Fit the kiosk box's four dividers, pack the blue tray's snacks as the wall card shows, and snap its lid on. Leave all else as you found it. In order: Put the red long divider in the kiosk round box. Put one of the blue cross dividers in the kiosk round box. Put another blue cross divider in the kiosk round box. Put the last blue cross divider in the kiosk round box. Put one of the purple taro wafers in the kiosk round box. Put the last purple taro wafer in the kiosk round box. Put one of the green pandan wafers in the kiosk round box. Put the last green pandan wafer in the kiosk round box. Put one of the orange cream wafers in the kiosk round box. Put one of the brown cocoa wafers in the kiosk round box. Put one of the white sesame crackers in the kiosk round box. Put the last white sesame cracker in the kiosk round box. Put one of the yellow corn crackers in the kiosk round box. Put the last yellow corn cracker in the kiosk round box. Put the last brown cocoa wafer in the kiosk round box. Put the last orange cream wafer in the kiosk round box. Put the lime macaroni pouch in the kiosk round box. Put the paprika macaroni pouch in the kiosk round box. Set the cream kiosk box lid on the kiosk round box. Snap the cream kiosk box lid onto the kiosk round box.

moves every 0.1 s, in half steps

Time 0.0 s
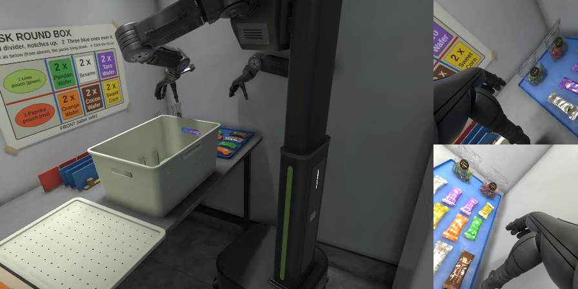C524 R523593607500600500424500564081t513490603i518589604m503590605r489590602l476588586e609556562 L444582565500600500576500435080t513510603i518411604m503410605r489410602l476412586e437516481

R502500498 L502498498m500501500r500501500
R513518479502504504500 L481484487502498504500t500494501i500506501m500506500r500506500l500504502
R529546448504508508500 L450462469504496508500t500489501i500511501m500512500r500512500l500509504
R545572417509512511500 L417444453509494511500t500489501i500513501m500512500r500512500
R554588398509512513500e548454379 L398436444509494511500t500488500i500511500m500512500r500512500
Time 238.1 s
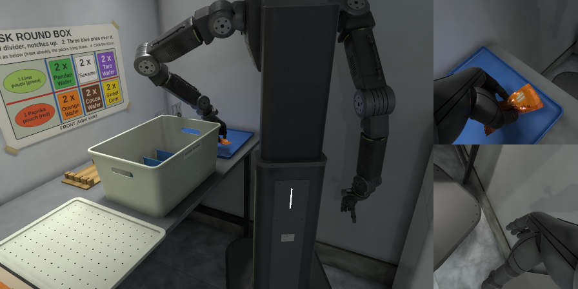C524 R624684486500598479499521598081t513490603i518589604m503590605r489590602l476588586e618564467 L500630559508595470434483427008t513475604i513445605m506464557r492465551l482466546e435534525

Lt500499500m500500501l500500501
L500492500r500500501
L500456500i500501500m500500502l500501501
L500412500502498500500r500501502l501501501
L500376500502494500500m500500502l501501501
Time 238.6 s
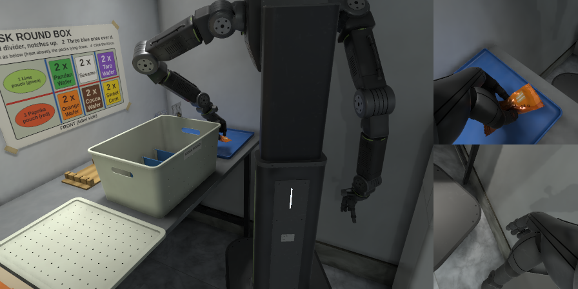C524 R624684486500598479499521598081t513490603i518589604m503590605r489590602l476588586e618564467 L500625559508595470435483426008t513475604i513445605m506464559r492466553l482467547e433531524

L500360498504492500500
L494354494504490498500l500500501
L485356489504488498500m500500501
L465364480504486496500r500500501
L444378467506486498500
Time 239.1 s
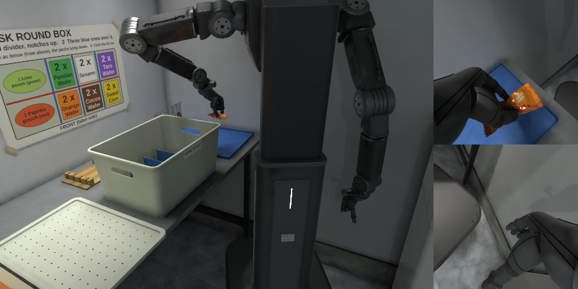C524 R624684486500598479499521598081t513490603i518589604m503590605r489590602l476588586e618564468 L497597558511596474440486421008t513475604i513445605m506464561r492466554l482467549e427510517

L419404453506486496500
L402428444506486496500
L394456443504486498500
L394476447504486500500
L396490446504488502500
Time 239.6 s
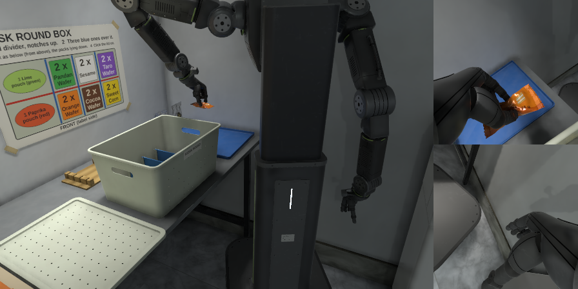C524 R624684486500598479499521598081t513490603i518589604m503590605r489590602l476588586e618564468 L479583547515597479447490416008t513475604i513445605m506464561r492466554l482467549e431477510

L396496436506490500500l500500501
L399498420506490500500
L405498398506488498500
L420498381504486500500
L442498367504486500500
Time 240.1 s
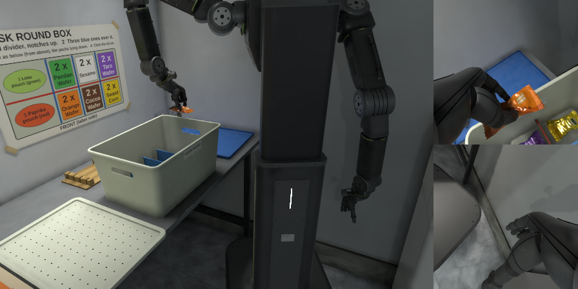C524 R624684486500598479499521598081t513490603i518589604m503590605r489590602l476588586e618564467 L460583532518597485454494411008t513475604i513445605m506464561r492466554l482467550e436467519

L463498360504488500500
L485500357504488500500
L501500356504488500500
L511500355504488500500
L517500355504488500500
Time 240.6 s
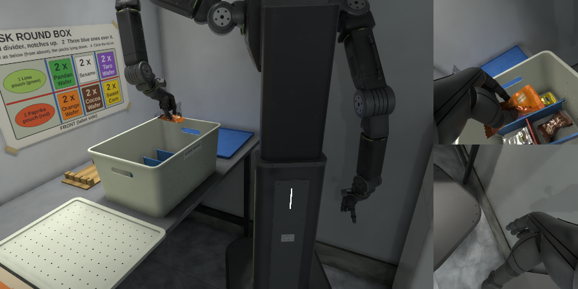C524 R624684486500598479499521598081t513490603i518589604m503590605r489590602l476588586e618564467 L455583504519598490462498407008t513475604i513445605m506464561r492466554l482467550e433472514

L519500355502488500500
L518500371502490500500
L514500411
hold
hold
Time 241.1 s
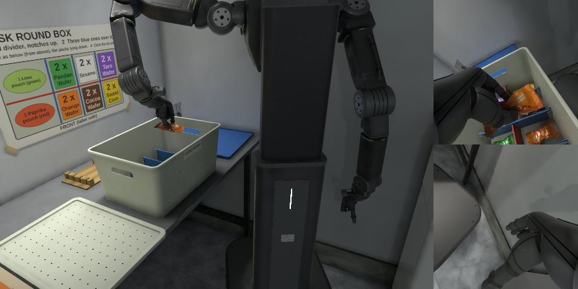C524 R624684486500598479499521598081t513490603i518589604m503590605r489590602l476588586e618564467 L457583481520598494468500405008t513475604i513445605m506464561r492466554l482467550e429485509

hold
hold
hold
hold
L502542502
L502584502
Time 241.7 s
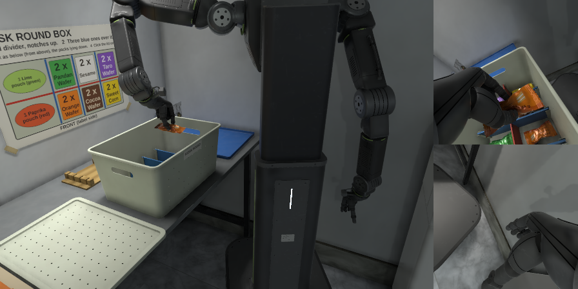C524 R624684486500598479499521598081t513490603i518589604m503590605r489590602l476588586e618564467 L457584481520598493468500405008t513475604i513445605m506464561r492466554l482467550e428486509

L502622502
L500634502
L500638502
L502636504
L502630504
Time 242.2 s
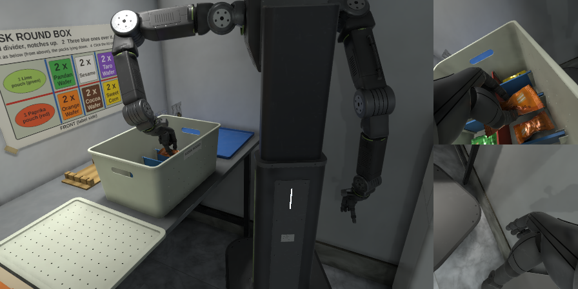C524 R624684486500598479499521598081t513490603i518589604m503590605r489590602l476588586e618564467 L457609481521598494468501405008t513475604i513445605m506464561r492466554l482467550e427510507

L502618504
L500602504
L498586504
L498574504
L498566504t499500500m500500501
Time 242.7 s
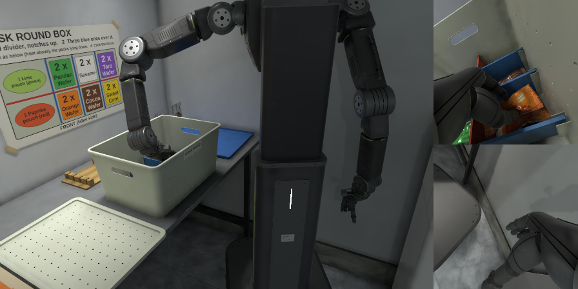C524 R624684486500598479499521598081t513490603i518589604m503590605r489590602l476588586e618564467 L457630481521598494468500405008t513475604i513445605m506464561r492466554l482467550e432528505

L498546504t500502500i500499500
Lt500505500i500496500r500500501
Lt500507500i500494500m500499501
hold
L502500502
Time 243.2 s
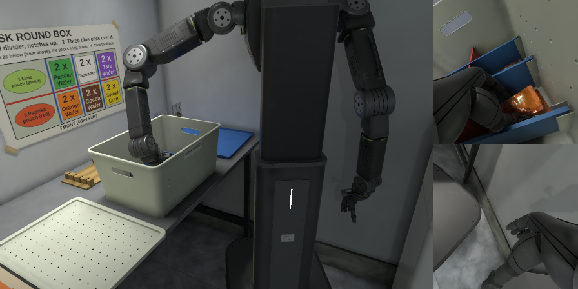C524 R624684486500598479499521598081t513490603i518589604m503590605r489590602l476588586e618564467 L456636482520598493468500405016t512480604i513440605m506463562r492466555l482467550e434533505

Lt500503500
hold
Lt500503500
hold
hold
L502480500t500499500i500502499
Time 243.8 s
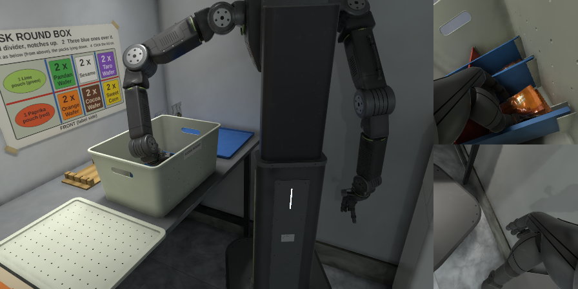C524 R624684486500598479499521598081t513490603i518589604m503590605r489590602l476588586e618564467 L456636482520598493468500405017t513481604i513440605m506463562r492466555l482467550e434533505

L502456500t500494499i500507499m500500498r499500499l500500499
L502416500t501491498i501509498m500500497r500500497l500500498
L502386502t501492499l501500498
L502364502t501494499i501505499m500500497l501500498
L502356502t499506502i499494502m499500502r500500502l500500502
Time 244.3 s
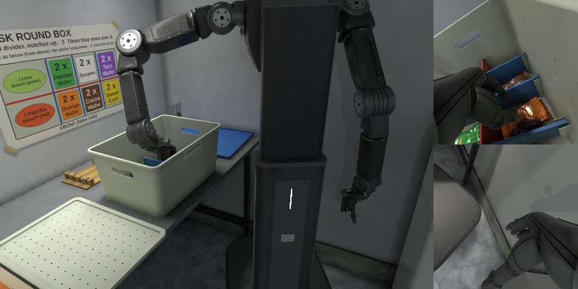C524 R624684486500598479499521598081t513490603i518589604m503590605r489590602l476588586e618564468 L456620481519598493468499405004t514473603i514449603m506463559r492466553l483467548e429519506

L502352502t499507502m499500502r500500502l500500502
L502352504m500500502
L502352504m500500502r500500501l500500501
L502358504
L502396502
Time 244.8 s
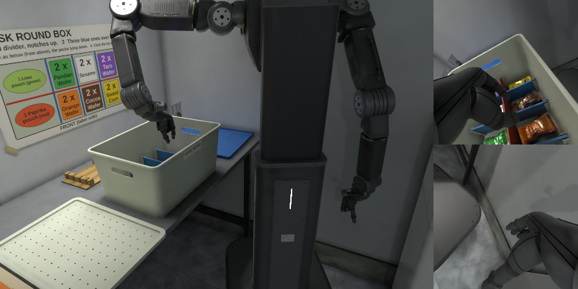C524 R624684486500598479499521598081t513490603i518589604m503590605r489590602l476588586e618564468 L456592481519598493468499405014t512479605i513442606m505463562r492466555l482467550e427493509

L502440502
L502476502
hold
hold
hold
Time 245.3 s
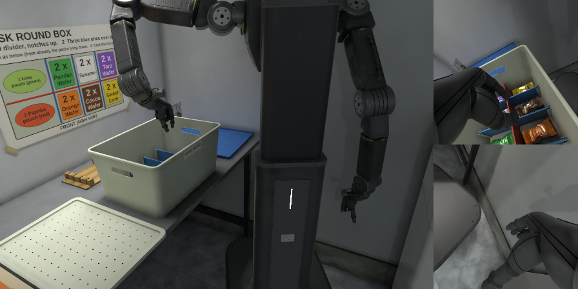C524 R624684486500598479499521598081t513490603i518589604m503590605r489590602l476588586e618564467 L456584481520598493468500405014t512480605i513442606m505463562r492466555l482467550e428487510

Lt500501500i500498500
Lt500507501i500493501m500500507r499500502l500500501
Lt500518501i501484501m499490527r499500520l501502512
Lt500523500i501477500m498465540r497478543l499492532
Lt500523498i503481499m498454534r497453544l495466539
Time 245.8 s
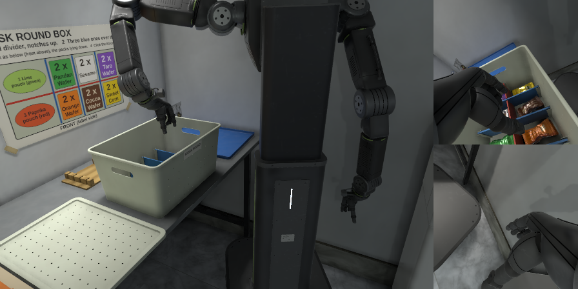C524 R624684486500598479499521598081t513490603i518589604m503590605r489590602l476588586e618564467 L456584482520598493468500405052t512498606i514422607m504445598r490460588l483467573e428487510

Li504485497m499462516r499451527l492449525
Lt500509498m500481503r500467506l495456506
Lm500488500r501487499l499477496
Lr500490498l501489495
hold
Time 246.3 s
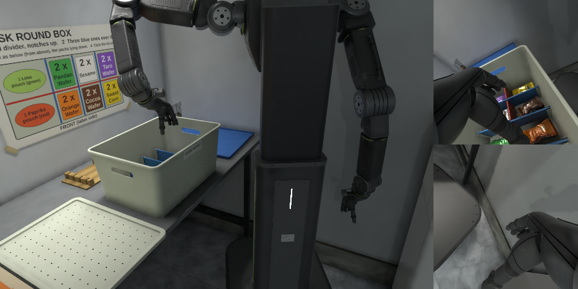C524 R624684486500598479499521598081t513490603i518589604m503590605r489590602l476588586e618564467 L456584482520598493468500405080t512510603i517415605m503411606r490413603l477415587e428487510

B499498504
B495492518
B490484536
B486477553
B484472562
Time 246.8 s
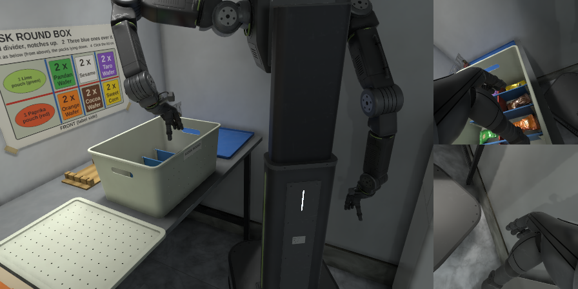C524 R632684490503598479488521597081t513490603i518589604m503590605r489590602l476588586e626564470 L465584467521598495479500402080t512511603i517415605m503410606r489410602l477412586e433487495

B484471565
B485474559
B488479548
B492487530
hold
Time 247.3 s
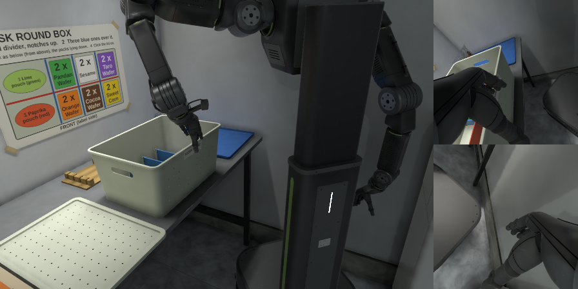C524 R643684496505598480472521594081t513490603i518589604m503590605r489590602l476588586e641564477 L483584446521598499496500400080t512511603i517415605m503410606r489410602l477412586e447487467

hold
hold
hold
hold
hold
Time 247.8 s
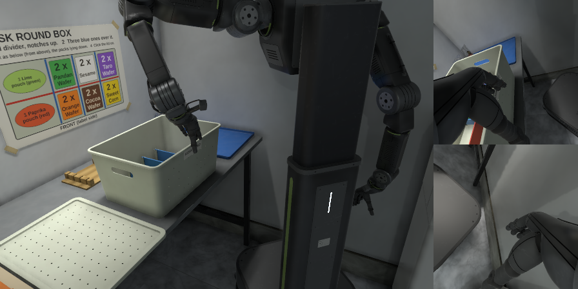C524 R642684496506598480472521594081t513490603i518589604m503590605r489590602l476588586e641564477 L482584446521598499495500400080t512511603i517415605m503410606r489410602l477412586e447487466

hold
hold
hold
Le505490490
Le513478477
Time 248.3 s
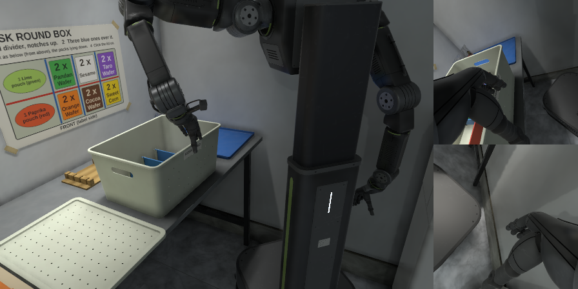C524 R642684496506598480472521594081t513490603i518589604m503590605r489590602l476588586e641564477 L482584446521598499495500400080t512511603i517415605m503410606r489410602l477412586e448487466

Le520466467
Le529460454
Le537458446
Le544454439
Le550456435
